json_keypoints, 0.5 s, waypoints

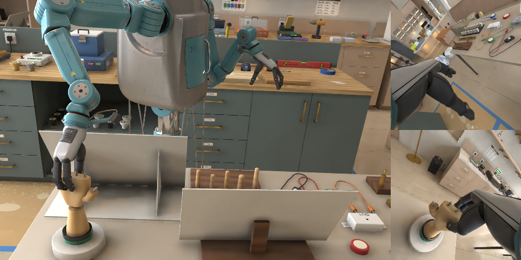R 89 -715 200, 2 -1 -100, 11 -99 1, 23, tips 15 28 124, 24 66 125, 6 66 125. L 370 176 278, 0 0 -100, -100 0 0, 96, tips 15 12 123, 21 -106 124, 4 -106 125. Base. Camera 645 -1321 686, -33 86 -39, 92 38 5
{"right": {"points": [87.2, -714.5, 319.5, 86.8, -694.0, 199.4, 91.5, -736.8, 199.7], "thumb": [15.2, 27.6, 123.9], "index": [23.9, 65.6, 125.1], "middle": [5.9, 65.7, 124.8]}, "left": {"points": [369.8, 176.3, 397.6, 311.8, 176.3, 277.6, 427.8, 176.3, 277.6], "thumb": [15.1, 12.0, 123.1], "index": [21.2, -105.7, 124.2], "middle": [4.1, -106.2, 125.3]}, "base": [0.0, 0.0, 0.000]}

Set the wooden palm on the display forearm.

{"right": {"points": [86.9, -714.5, 308.7, 87.4, -701.4, 188.6, 90.5, -729.6, 188.8], "thumb": [16.6, 46.0, 118.6], "index": [22.5, 56.7, 122.9], "middle": [5.5, 56.7, 121.5]}, "left": {"points": [369.9, 176.3, 397.6, 311.8, 176.3, 277.6, 427.8, 176.3, 277.6]}}
